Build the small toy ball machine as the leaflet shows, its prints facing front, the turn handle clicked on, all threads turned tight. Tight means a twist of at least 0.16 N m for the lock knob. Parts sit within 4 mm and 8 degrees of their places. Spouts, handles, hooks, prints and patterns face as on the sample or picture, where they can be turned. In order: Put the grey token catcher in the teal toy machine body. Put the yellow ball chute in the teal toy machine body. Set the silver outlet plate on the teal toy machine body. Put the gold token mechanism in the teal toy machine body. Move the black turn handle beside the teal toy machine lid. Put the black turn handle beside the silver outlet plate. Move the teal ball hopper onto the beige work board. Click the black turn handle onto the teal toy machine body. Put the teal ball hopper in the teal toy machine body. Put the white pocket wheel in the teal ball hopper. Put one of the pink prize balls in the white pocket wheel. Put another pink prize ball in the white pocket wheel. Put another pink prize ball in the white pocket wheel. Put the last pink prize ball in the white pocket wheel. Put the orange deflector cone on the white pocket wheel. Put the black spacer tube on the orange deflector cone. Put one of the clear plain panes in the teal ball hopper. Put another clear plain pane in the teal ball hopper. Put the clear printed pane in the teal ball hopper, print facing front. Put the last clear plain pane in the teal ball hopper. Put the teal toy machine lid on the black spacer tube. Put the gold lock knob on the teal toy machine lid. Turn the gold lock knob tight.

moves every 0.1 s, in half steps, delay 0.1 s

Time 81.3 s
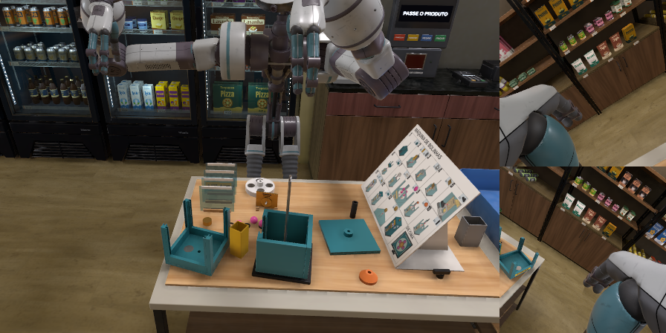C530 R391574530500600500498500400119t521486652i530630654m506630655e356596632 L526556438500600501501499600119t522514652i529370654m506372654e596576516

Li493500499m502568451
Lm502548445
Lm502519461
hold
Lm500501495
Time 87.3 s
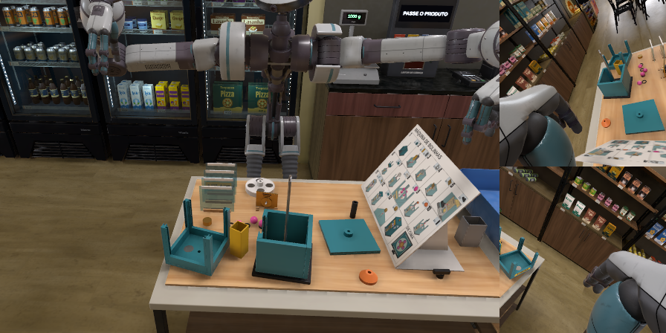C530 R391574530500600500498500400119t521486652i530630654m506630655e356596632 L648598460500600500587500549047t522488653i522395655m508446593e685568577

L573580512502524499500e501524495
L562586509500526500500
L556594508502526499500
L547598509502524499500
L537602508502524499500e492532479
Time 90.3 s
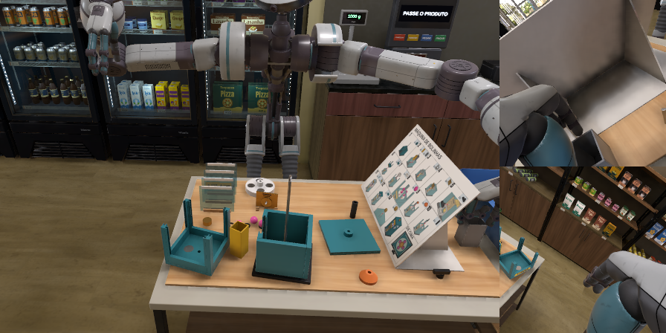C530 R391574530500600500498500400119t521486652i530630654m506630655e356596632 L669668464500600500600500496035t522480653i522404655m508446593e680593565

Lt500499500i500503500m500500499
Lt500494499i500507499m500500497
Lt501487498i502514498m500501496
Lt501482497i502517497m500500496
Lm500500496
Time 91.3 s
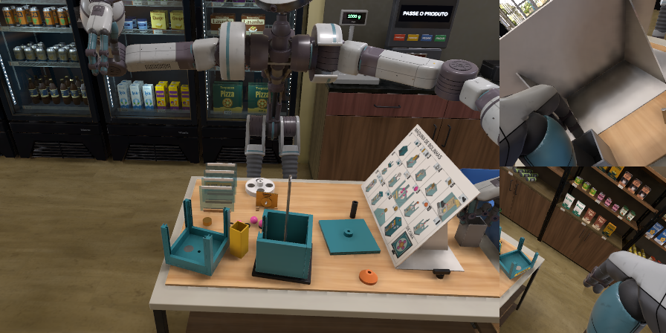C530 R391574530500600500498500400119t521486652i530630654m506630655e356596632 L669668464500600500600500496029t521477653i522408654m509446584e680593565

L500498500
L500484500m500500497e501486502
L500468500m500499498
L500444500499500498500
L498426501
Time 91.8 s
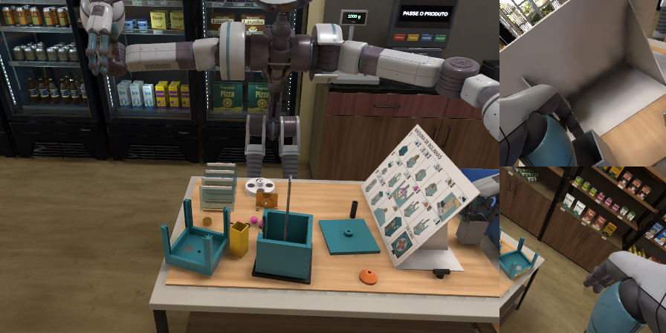C530 R391574530500600500498500400119t521486652i530630654m506630655e356596632 L669662464500600500600500496030t522477653i522408654m509445579e680590566

L500404500e506466510
L498394501e503458505
L498390501e501458502
L496388498e496462498
L493390497e493464497
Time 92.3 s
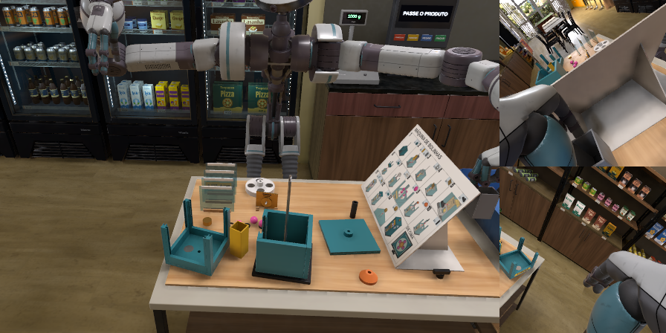C530 R391574530500600500498500400119t521486652i530630654m506630655e356596632 L669636465501600499600499496030t522477653i522408654m509445579e681581568

L486390497e490456492
L478394495502498499500
L469394491500494500500
L453408489501484502500
Re500498500 L440412483501476502500e495464503
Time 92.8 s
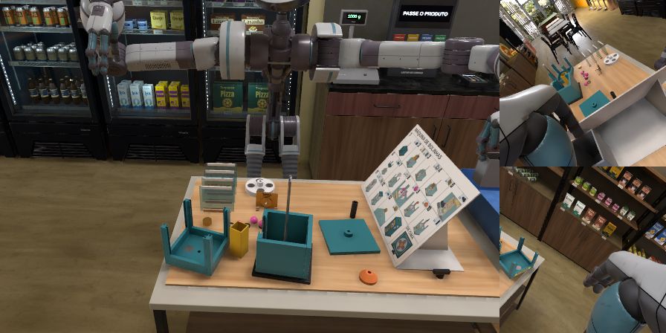C530 R391574530500600500498500400119t521486652i530630654m506630655e356596632 L664611463501600499600499499030t522477653i522408654m509445579e679573566

L426422479500470500500e497466507
L414436478500470500500e496472505
L404454474500470500500e494478501
L398466471498470501500e492480495
L395484470498468501500e493486497
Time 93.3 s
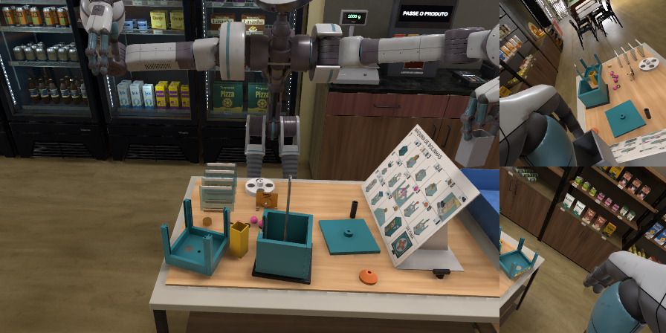C530 R391574530500600500498500400119t521486652i530630654m506630655e356596632 L640593456501600500596499528030t522477653i522408654m509445579e677564566

L395496470498468501500e491486494
L392504469499470503500e487490487
L392508469498470504500e485490483
L392516469497470502500e483488484
L394518471498470501500e479486480
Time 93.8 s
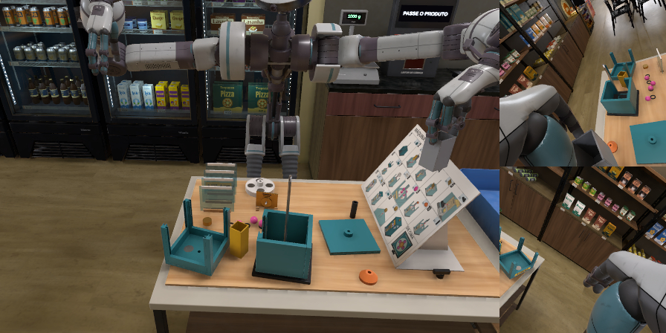C530 R391574530500600500498500400119t521486652i530630654m506630655e356596632 L612594448500600500585499553030t522477653i522408654m509445579e673560562

L393520474498470501500e474480476
L394524476498470501500e470478474
L395530477498470501500e467478473
L396536479498468501500e463478471
L395542482498468501500e460478468
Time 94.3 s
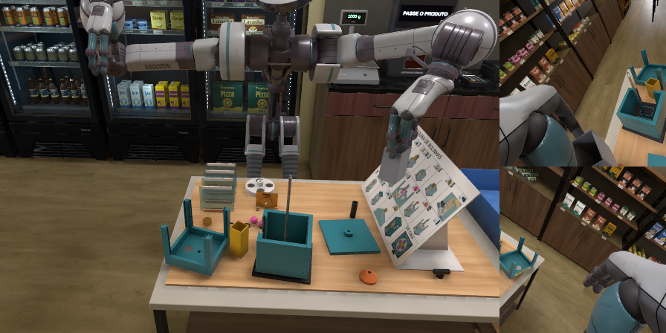C530 R391574530500600500498500400119t521486652i530630654m506630655e356596632 L588599443500600501569499572030t522477653i522408654m509445579e666555556

L397546485496470500500e454472467
L401552488497470499500e449472466
L403556491498470501500e445476463
L406564496498470501500e439476462
L410568498497470499500
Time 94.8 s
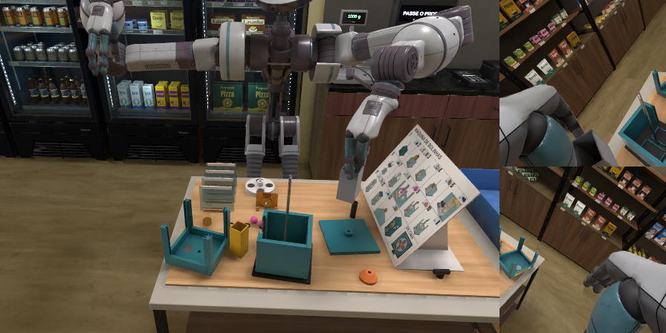C530 R391574530500600500498500400119t521486652i530630654m506630655e356596632 L562611439500600500547500588030t522477653i522408654m509445579e654548547

L413576504499470498500
L420578507500470500500
L432574508498474501500e439496465
L447564509498478501500
L460546508497484499500
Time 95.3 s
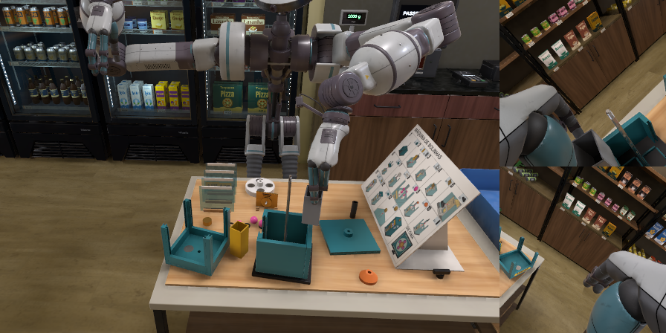C530 R391574530500600500498500400119t521486652i530630654m506630655e356596632 L542629440500600499523501597030t522477653i522408654m509445579e637545537

L474534507500488500500
L488516503500494500500
hold
hold
L497504499
L495512499
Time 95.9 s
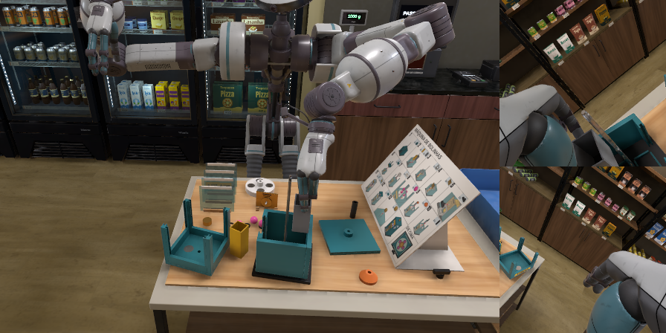C530 R391574530500600500498500400119t521486652i530630654m506630655e356596632 L537635441500600499516501599030t522477653i522408654m509445579e631546533

L495526499
L499538498e495516491
L502558499e495524489
L500574500e493532485
L500582500e492538484
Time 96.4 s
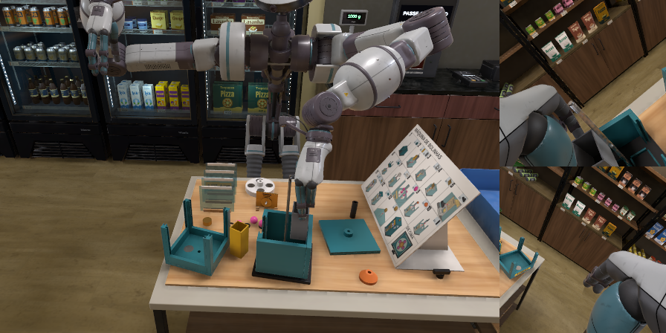C530 R391574530500600500498500400119t521486652i530630654m506630655e356596632 L537645441500600499516501599030t522477653i522408654m509445579e629552530

L500578500e492540484
L500562500e494534487
L500540500e499520494
L501524502
hold
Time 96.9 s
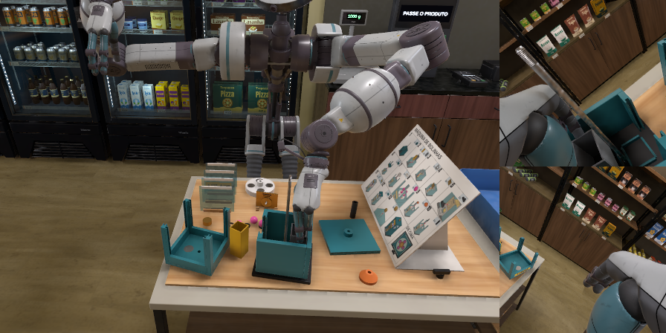C530 R391574530500600500498500400119t521486652i530630654m506630655e356596632 L537661441500600499516501599030t522477653i522408654m509445579e627559527

hold
hold
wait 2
L500502500
L500506500
L500508500
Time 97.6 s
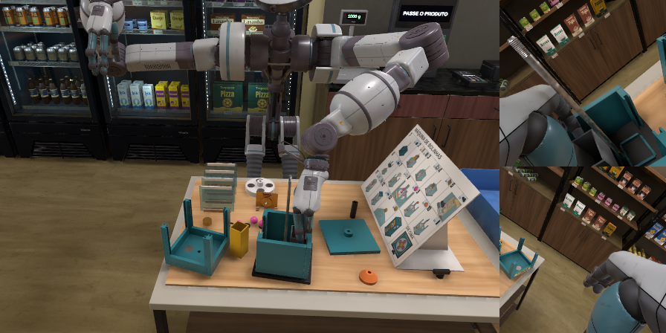C530 R391574530500600500498500400119t521486652i530630654m506630655e356596632 L537662441500600499516501599030t522477653i522408654m509445579e627559527

L498510501
L500510500
L500508500
L500504500
hold
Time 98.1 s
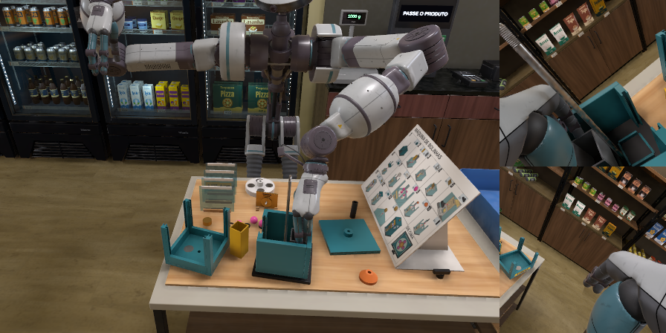C530 R391574530500600500498500400119t521486652i530630654m506630655e356596632 L537664441500600499516501599030t522477653i522408654m509445579e627561527

L500500500
hold
Lt501485498i502514498
Lt500495499i500505499
Lt500501500i500499500
hold
Lt500501500
Lt500501500i500499500
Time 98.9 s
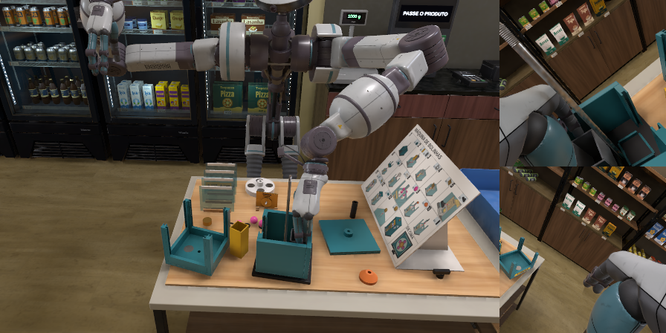C530 R391574530500600500498500400119t521486652i530630654m506630655e356596632 L537664440500600499516501599033t522478653i521406654m509445579e627561527

L500498500t500502500
L500490500i500499500
L500478500t500503500i500499500
L501464502
L501460502t500501500m500501505e506474510
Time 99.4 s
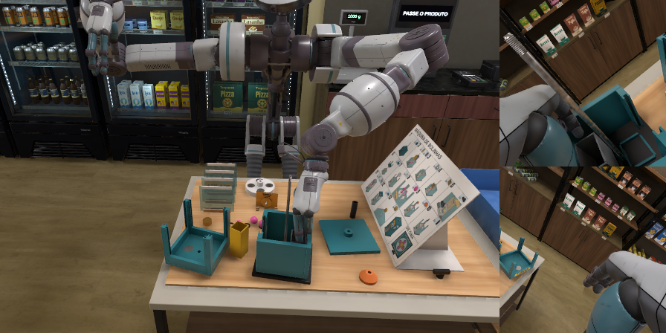C530 R391574530500600500498500400119t521486652i530630654m506630655e356596632 L537661440500600499516501599036t521481653i521404654m509445579e628560527

L500474500m500500507e499480505
L499490498t500499500m500500507
Lm500500507
L499498498m500500506
L501496502t500501500i500499500m500500505
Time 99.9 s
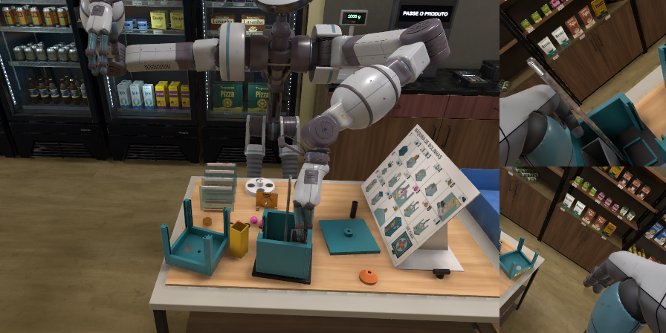C530 R391574530500600500498500400119t521486652i530630654m506630655e356596632 L537657440500600499516501599035t521480653i521404654m509445590e628557528

L501480502t500501500m500500503
L500456500
L500430500502504499500e504462514
L498414501501506497500e504452518
L489400502500510496500e501446521
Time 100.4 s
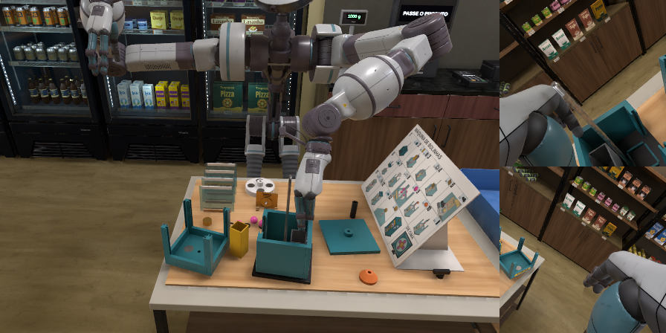C530 R391574530500600500498500400119t521486652i530630654m506630655e356596632 L537644441501600499519501598036t521481653i521403654m509446593e629550531

L481402507499512494500e490452515
L464404510498514492500e479450512
L445418517499514491500
L421438524499514491500
L407466528498514492500e437472489
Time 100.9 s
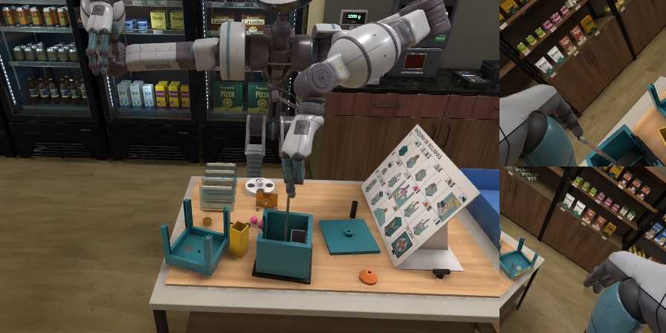C530 R391574530500600500498500400119t521486652i530630654m506630655e356596632 L528623443506600498529500596036t521481653i521403654m509446593e626540534

L399494531499514494500e427480484
L402518531499514494500
L413546530498514492500
L426568524496514493500e439524474
L445586517497514495500e447532474
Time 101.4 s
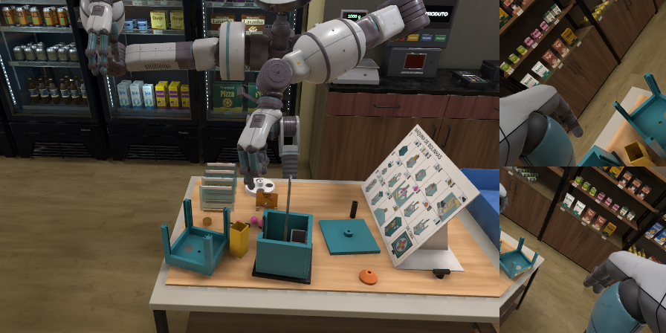C530 R391574530500600500498500400119t521486652i530630654m506630655e356596632 L504626451513599495541500591036t521481653i521403654m509446593e608537529

L461596512497514495500e459538476
L477596509497512495500e474546476
L487586506497512495500e490558476
L495574503498510497500e507570477
L498556501497508499500
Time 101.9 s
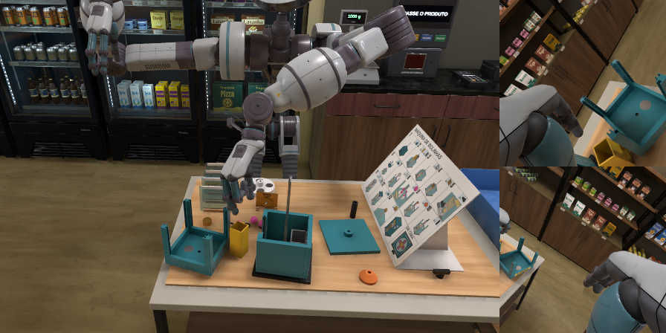C530 R391574530500600500498500400119t521486652i530630654m506630655e356596632 L496649454517598491551499586036t521481653i521403654m509446593e599548523

L503532501
hold
hold
hold
L493512488499500498500
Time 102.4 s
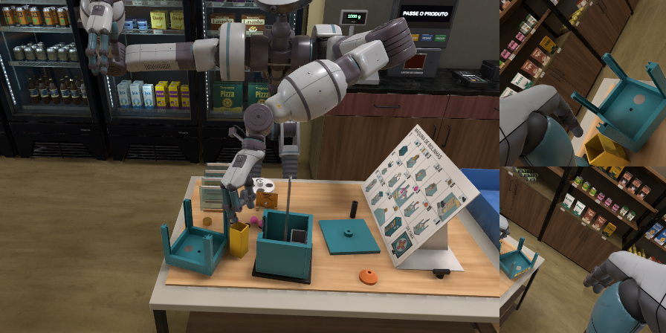C530 R391574530500600500498500400119t521486652i530630654m506630655e356596632 L496655454517598489553500585036t521481653i521403654m509446593e600555521

L485526476e484538486
L485542479e492562484
L493548488e499558487
L499540494e498536492
L500530500
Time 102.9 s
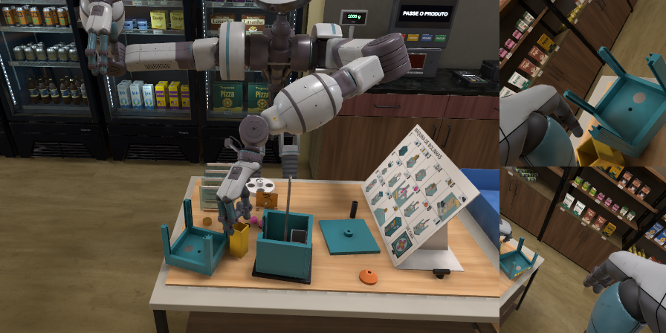C530 R391574530500600500498500400119t521486652i530630654m506630655e356596632 L494664449518598489553500585036t521481653i521403654m509446593e598566518

hold
hold
L500500500
hold
hold
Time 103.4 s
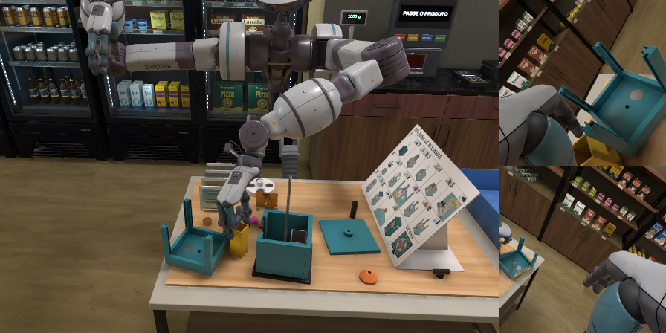C530 R391574530500600500498500400119t521486652i530630654m506630655e356596632 L494666450518598489553500585036t521481653i521403654m509446593e597567517

hold
Lt500496500i500503500
Lt500493500i501507500
Lt500490500i501510500
Lt500489500i501511500
Lt500490500i501510500
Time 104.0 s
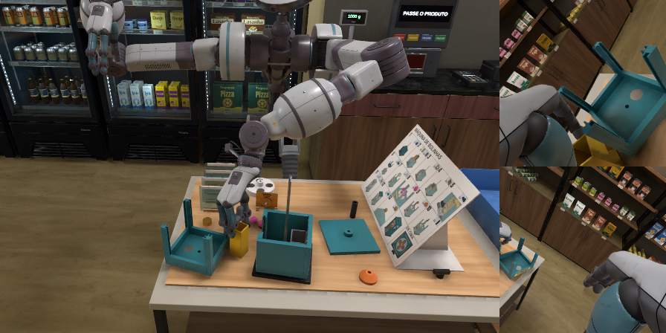C530 R391574530500600500498500400119t521486652i530630654m506630655e356596632 L494666450518598489553500585025t521473653i522411655m509446593e598567517

Lt500498499i500503499
Lt501492498i501509498m500500496
Lt501485496i502516496
Lt501483496m500500496
Lt502482496i503518496m500500496
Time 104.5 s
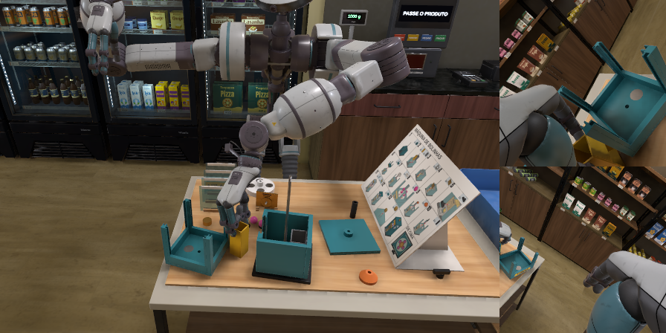C530 R391574530500600500498500400119t521486652i530630654m506630655e356596632 L494666450518598489553500585019t521470653i523416654m509445589e598567517

Lt502482496m500500496
Lm500500496
Lm500500496
hold
Lm500500496
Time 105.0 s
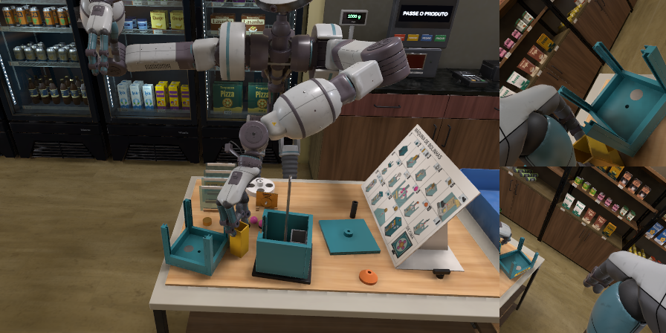C530 R391574530500600500498500400119t521486652i530630654m506630655e356596632 L494666450518598489553500585019t521470653i523416655m509445583e598567517

L500492500
L500478500
L500458500m500499498
L500442500e502462508
L502424499500492500500e499450510
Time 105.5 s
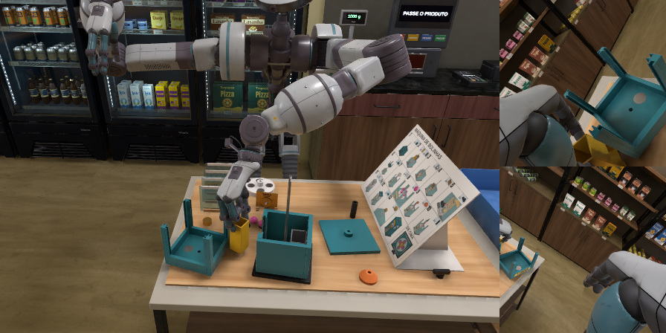C530 R391574530500600500498500400119t521486652i530630654m506630655e356596632 L494660450518598489553500585019t521470653i523416655m509445579e598565518

L506408499500480500500e497444514
L519402493500472500500e502446515
L538410489499470498500e511446519
L558420484499470498500e521450520
L575432480499470498500e533460520
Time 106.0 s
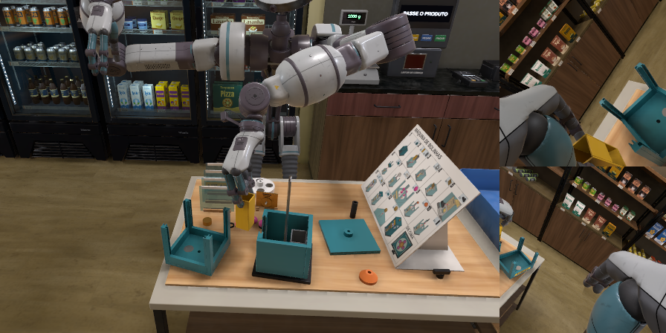C530 R391574530500600500498500400119t521486652i530630654m506630655e356596632 L501636448520598492533501594019t521470653i523416655m509444579e601549523

L580452477499474498500e537468519
L573482481499478498500
L554500486499482498500
L530516491500488500500
L511522495502492499500
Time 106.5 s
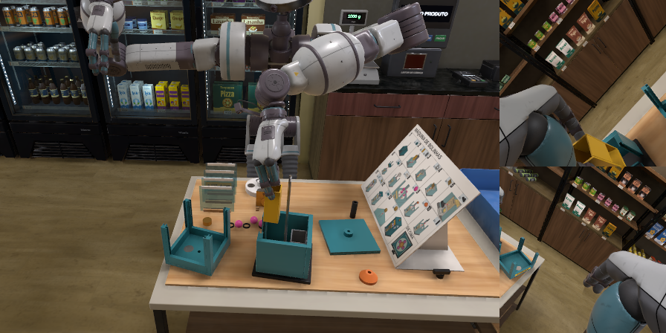C530 R391574530500600500498500400119t521486652i530630654m506630655e356596632 L517630444521598495516502599019t521470653i523416655m509444579e608546525

L502514499
hold
Lt503482496
hold
L504502500
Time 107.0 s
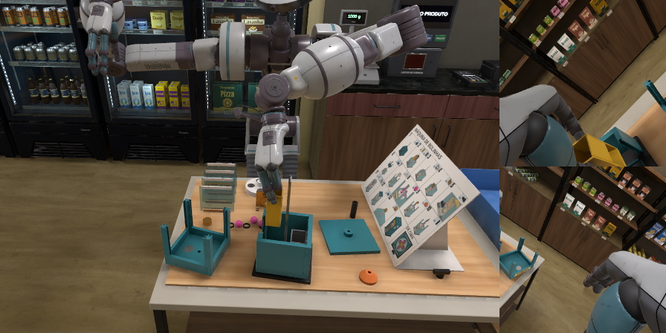C530 R391574530500600500498500400119t521486652i530630654m506630655e356596632 L518632444522598496513501599019t522470653i523416655m509444579e608547525

L508508498499502498500
L509516499
L504524500
L500536500e494512494
L498548501e492520491
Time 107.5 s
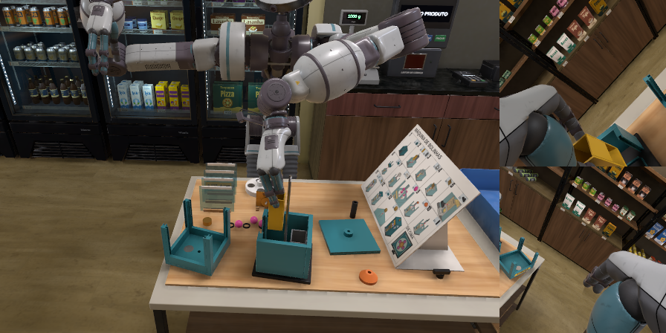C530 R391574530500600500498500400119t521486652i530630654m506630655e356596632 L519636444522597495514501599019t522470653i523416655m509444579e609549525

L500560500e494526490
L502570499498500501500e495532489
L500572500
L500562500
L500550500
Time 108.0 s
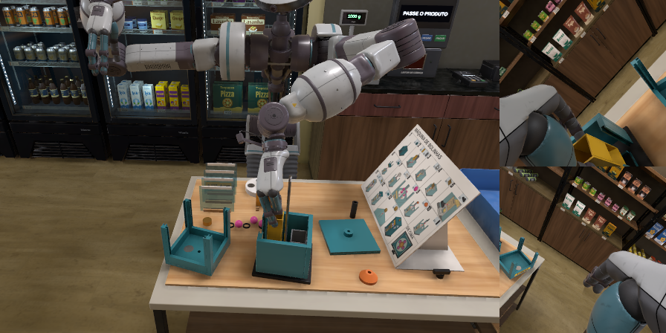C530 R391574530500600500498500400119t521486652i530630654m506630655e356596632 L519652444522597495514502599019t522470653i523416655m509444579e607556522

L501538502
L498522501
hold
L500500500
hold
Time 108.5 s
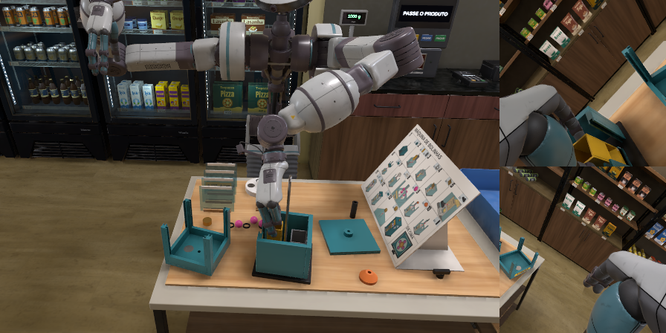C530 R391574530500600500498500400119t521486652i530630654m506630655e356596632 L519659444522597495514502599019t522470653i523416655m509444579e607561520

hold
L500502500
L500502500502502499500e496494500
L500504500
L500502500
L501508502
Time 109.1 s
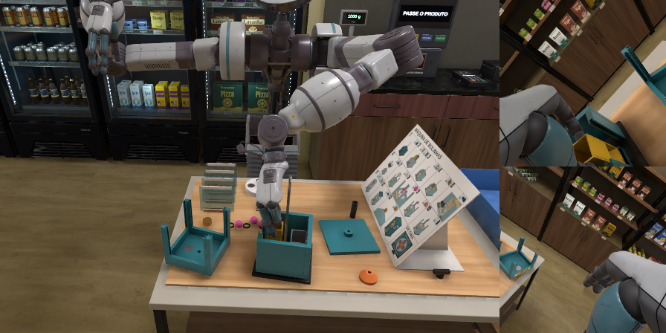C530 R391574530500600500498500400119t521486652i530630654m506630655e356596632 L519659444522597495515501599019t522470653i523416655m509444579e606560520

L502508499
L502510499
L500510500
L500510500
L500510500
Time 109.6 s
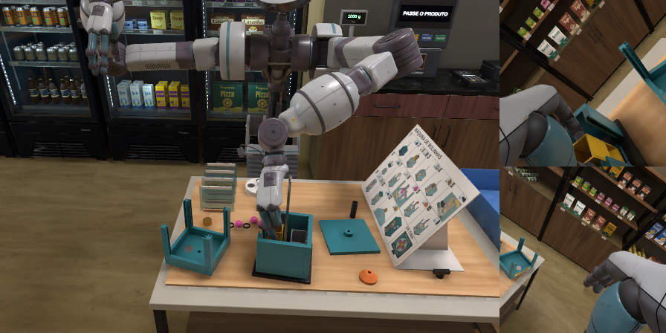C530 R391574530500600500498500400119t521486652i530630654m506630655e356596632 L519662444522597495515501599019t522470653i523416655m509444579e606562520

hold
hold
hold
Lt502491498i501509498
Lt499500500i500501500
Lt500501500i500499500
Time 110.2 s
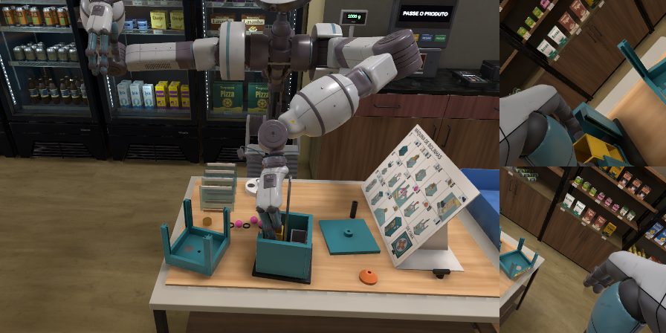C530 R391574530500600500498500400119t521486652i530630654m506630655e356596632 L519663444522597495515501599021t522471653i523415655m509444579e606563520

hold
Lt500501500i500499500
Li500499500
Lt500505500i499495500m500500501
Lt500506500i499493500m500501506
Lt500504500i499495500m500502509
Lt500501500m500502509
Lm500500507
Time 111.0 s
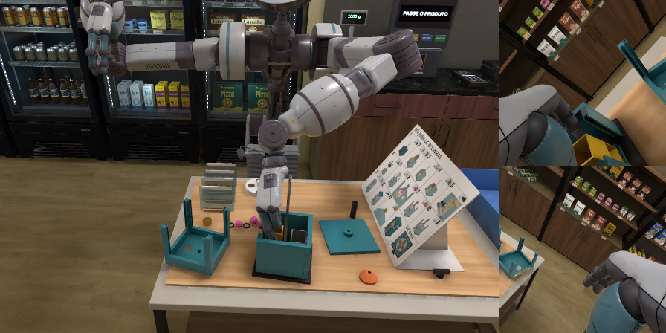C530 R391574530500600500498500400119t521486652i530630654m506630655e356596632 L519663444522597495515501599030t522477653i522408655m509446584e606563520

Lm500499505
Lm500499504
hold
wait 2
L500496500
L500488500
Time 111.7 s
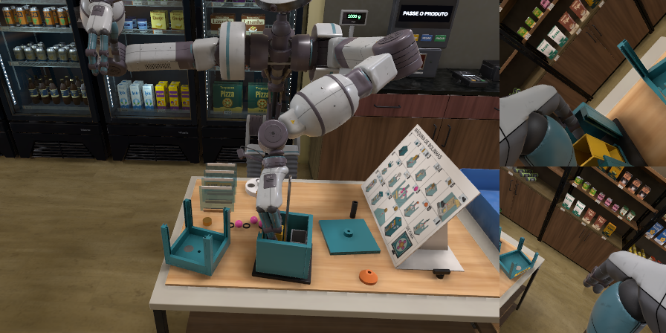C530 R391574530500600500498500400119t521486652i530630654m506630655e356596632 L519663444522597495515501599030t522477653i522407655m509446593e606563520

L500476500
L498468501e500480504
L498470501e500478504
hold
L500496500
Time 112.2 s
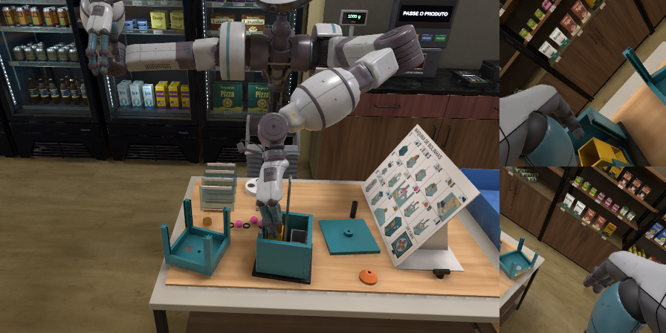C530 R391574530500600500498500400119t521486652i530630654m506630655e356596632 L519657444522597495515502599030t522477653i522407655m509446593e607559521

hold
hold
L500476500t500503500i500497500
L500450500t500507500i500493500
L500424500e508460514
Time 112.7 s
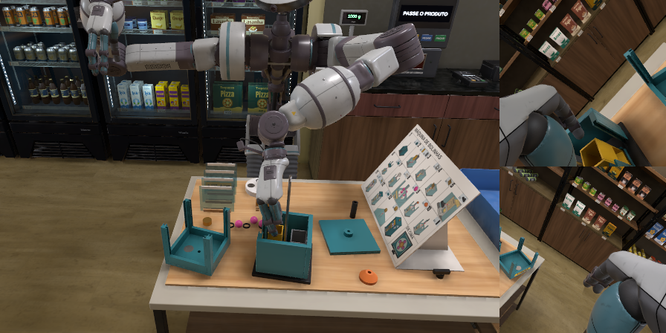C530 R391574530500600500498500400119t521486652i530630654m506630655e356596632 L519656444522597495515501599030t522477653i522407655m509446593e607558521

L500412500e505452516
L500402500e507448519
L502398499e508448521
L508398502e514452522
L519398507e523452526
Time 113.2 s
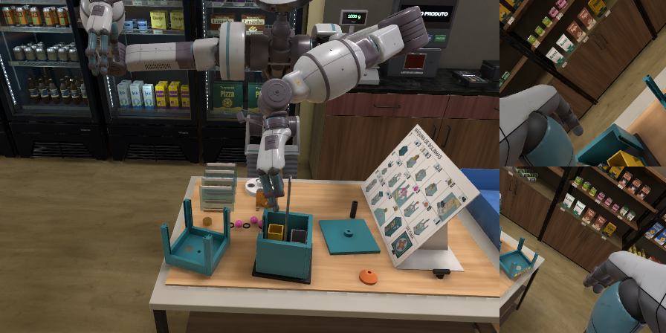C530 R391574530500600500498500400119t521486652i530630654m506630655e356596632 L519633444522597495515502599040t522483653i522401655m509445593e609547525

L543410521502504499500e549456534
L568424531502506499500e573460542
L589446539502506499500e595476548
L600462545500506500500e600482554
L604476547502506499500
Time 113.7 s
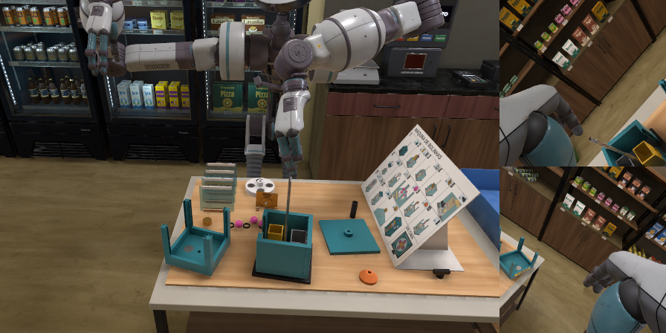C530 R391574530500600500498500400119t521486652i530630654m506630655e356596632 L534610451522597494519501598040t522483653i522401655m509445593e629535538

L602482548502506499500
L602490548502508499500e601508563
L604494547502508499500e600510568
L605498549502506499500e596518570
L605500549502506499500e600544568
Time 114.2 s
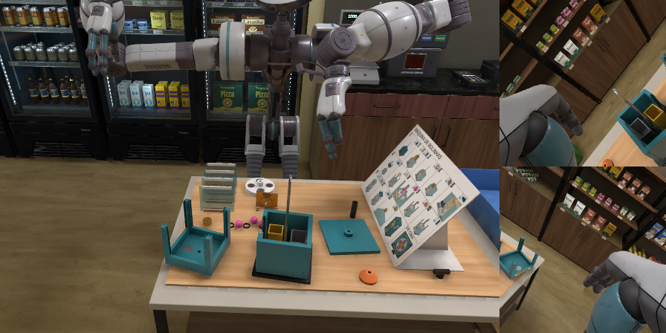C530 R391574530500600500498500400119t521486652i530630654m506630655e356596632 L558607462522597493525501597040t522483653i522401655m509445593e651537551

L605500549502506499500e601562570
L605500546502506499500e593556577
L604500547502508499500e584546585
L602500548501508497500e580558585
L603500550501506497500e575570585
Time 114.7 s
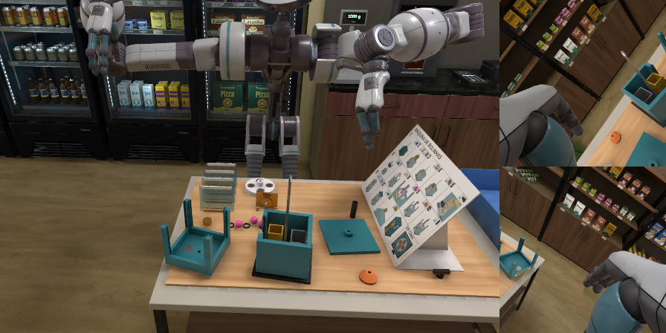C530 R391574530500600500498500400119t521486652i530630654m506630655e356596632 L585607474522597491531501595040t522483653i522401655m509445593e676549571

L605500549502506499500
L605500546502506499500
L604500547502506499500
L602500548502506499500
L602500548502508499500
